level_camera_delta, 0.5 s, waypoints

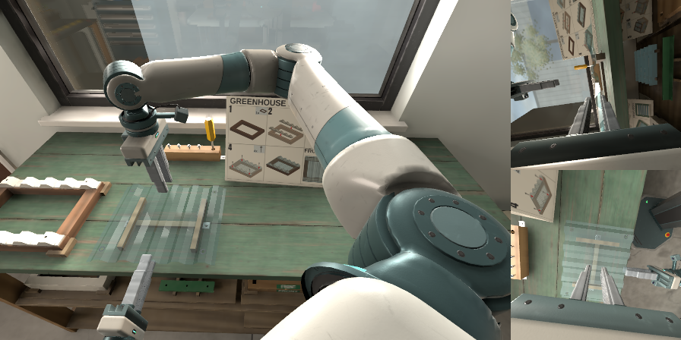R -233 447 412, 0 100 0, -4 0 -100, 24. L -279 603 274, 3 0 100, 0 100 0, 22. Base. Head -45 44. Camera 643, 0 70 72, 100 0 0

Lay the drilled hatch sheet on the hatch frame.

R500500500 L500491502500500500500 B500500500
